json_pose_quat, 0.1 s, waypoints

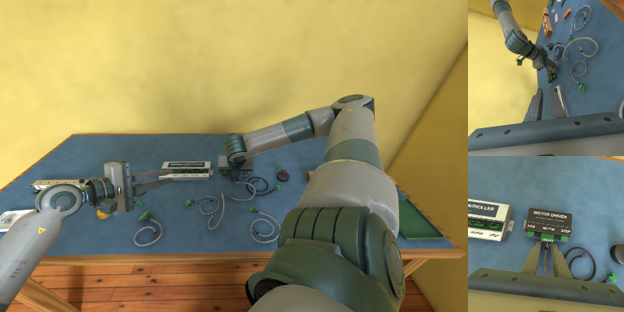R 474 -607 24, 27 -37 -89, -81 -59 0, 27. L 554 -346 180, -12 -92 -36, -26 38 -89, 17. Camera 128 -98 597, 46 -66 -60, -82 -57 1
{"right": {"position": [0.474, -0.607, 0.024], "rotation": [0.107, 0.866, -0.442, 0.210], "gripper": 0.027}, "left": {"position": [0.554, -0.346, 0.180], "rotation": [0.126, 0.076, -0.822, 0.550], "gripper": 0.017}}

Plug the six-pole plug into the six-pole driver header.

{"right": {"rotation": [0.108, 0.865, -0.442, 0.213]}, "left": {"position": [0.553, -0.344, 0.181], "rotation": [0.127, 0.080, -0.821, 0.551]}}
